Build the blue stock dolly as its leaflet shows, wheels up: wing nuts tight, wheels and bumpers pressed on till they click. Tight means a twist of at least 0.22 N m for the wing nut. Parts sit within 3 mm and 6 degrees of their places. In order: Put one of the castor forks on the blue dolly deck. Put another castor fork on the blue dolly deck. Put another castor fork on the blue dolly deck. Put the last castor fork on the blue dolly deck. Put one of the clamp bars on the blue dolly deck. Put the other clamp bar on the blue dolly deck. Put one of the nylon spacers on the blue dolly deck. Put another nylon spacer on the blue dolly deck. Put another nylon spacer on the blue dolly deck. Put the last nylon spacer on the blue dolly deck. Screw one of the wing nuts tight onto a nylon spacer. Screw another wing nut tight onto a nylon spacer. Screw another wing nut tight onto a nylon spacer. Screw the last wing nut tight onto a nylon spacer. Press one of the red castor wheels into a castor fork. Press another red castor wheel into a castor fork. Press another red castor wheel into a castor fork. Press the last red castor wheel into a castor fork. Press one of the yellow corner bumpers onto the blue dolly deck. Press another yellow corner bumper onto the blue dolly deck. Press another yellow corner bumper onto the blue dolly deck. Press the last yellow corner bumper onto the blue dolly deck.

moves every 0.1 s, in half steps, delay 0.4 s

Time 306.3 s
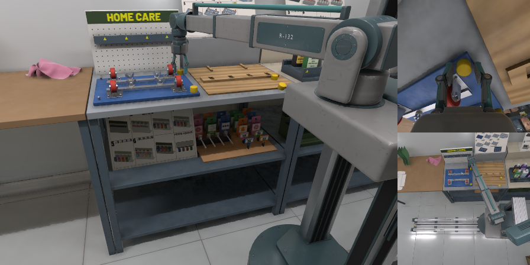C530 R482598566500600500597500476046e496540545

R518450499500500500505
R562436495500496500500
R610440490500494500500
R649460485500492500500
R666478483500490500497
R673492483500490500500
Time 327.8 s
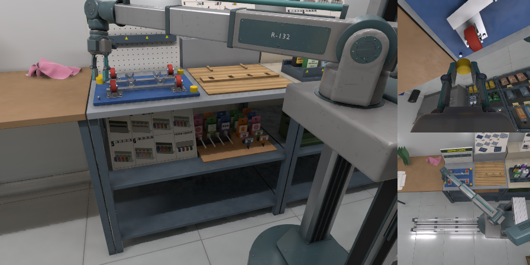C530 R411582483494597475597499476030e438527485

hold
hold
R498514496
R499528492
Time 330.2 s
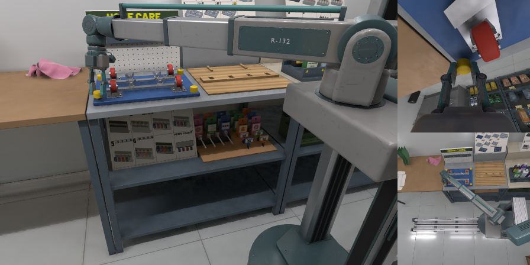C530 R409594479494597475597500476030e435539482

R500502500
hold
R500498500
R500496500
hold
R500496500
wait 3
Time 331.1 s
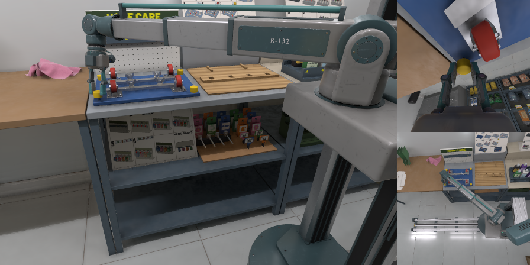C530 R409594479494597475597500476030e435538482

hold
R500500503
R500504503
R500508503
R502512501
R500514500
R500518500
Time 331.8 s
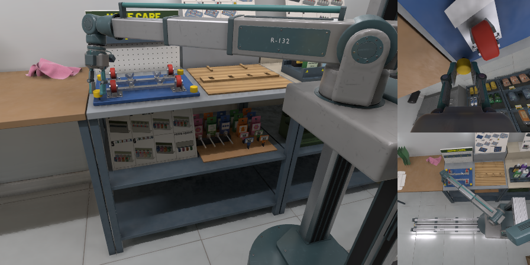C530 R409593479494597475597500476030e435538482

R500518500
R500516500
R500516500
R500512500
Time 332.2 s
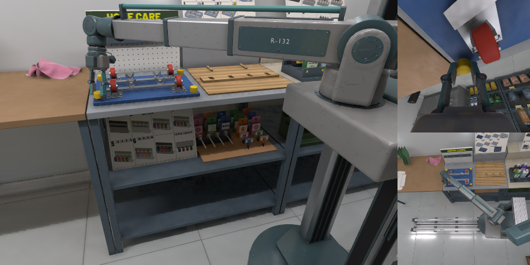C530 R409595479494597475597500476030e435539482

hold
hold
R500502500
R500498500
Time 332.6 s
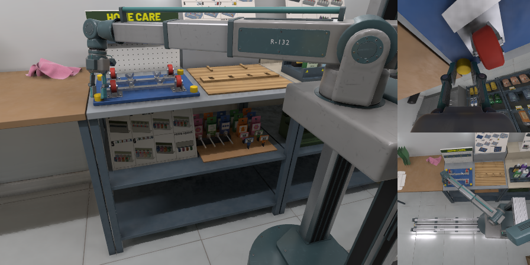C530 R409597479494597475597500476030e435541482

hold
R502496501
hold
hold
R502498501
R500500500500500500516
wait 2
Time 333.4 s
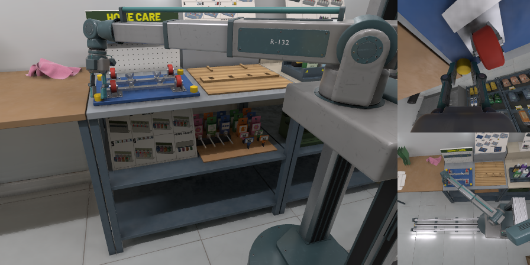C530 R409597479494597475597500476030e435541482

hold
R500500500
hold
hold
hold
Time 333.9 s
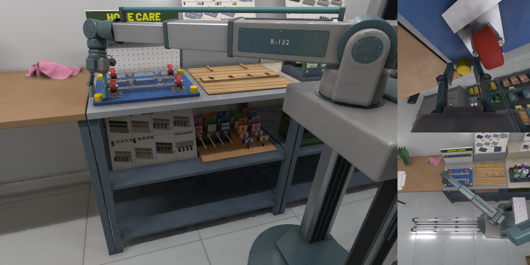C530 R409597479494597475597500476046e435541482

R502474507502500501500
R503444515503500500500
R506398528510500497500
R510366536515502497500
R514342544519500495500
R523336549519500495500
R544346557521500493500
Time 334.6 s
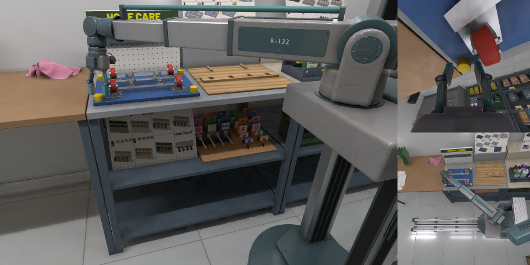C530 R410594480494597476597500476046e435538483

R570368563522500494500
R596416565521500493500
R610466561519500495500
R589510545
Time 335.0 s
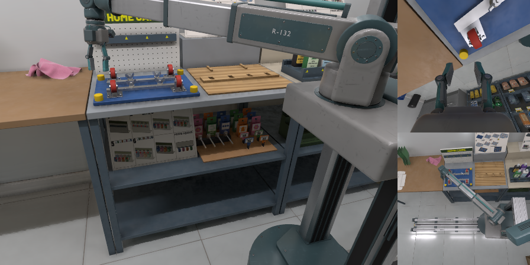C530 R412570487496599485597500475046e436516484

R557532527
R526532513504500498500
R508522506
R502510501
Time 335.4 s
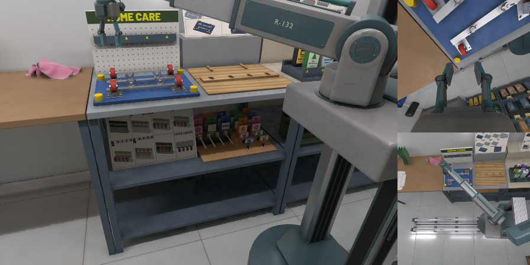C530 R425553498499600496597500475046e447501487

hold
hold
hold
hold
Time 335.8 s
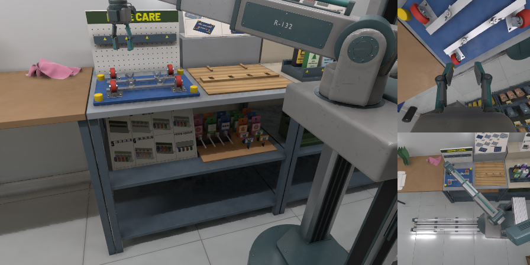C530 R432557501500600500597500475046e454505488

hold
hold
hold
hold
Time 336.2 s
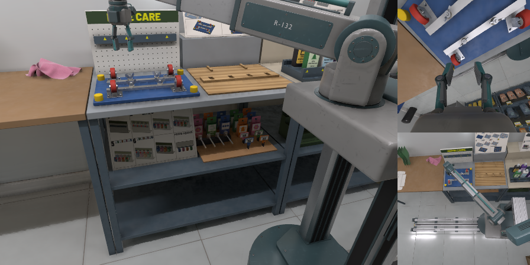C530 R432558501500600500597500475046e454505488

hold
hold
hold
hold
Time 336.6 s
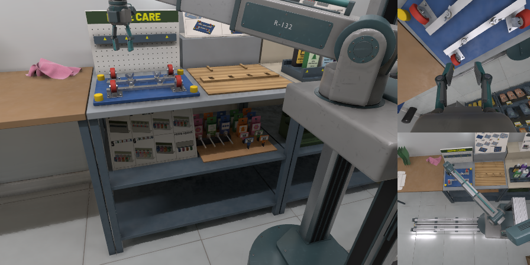C530 R432558501500600500597500475046e454505488

done
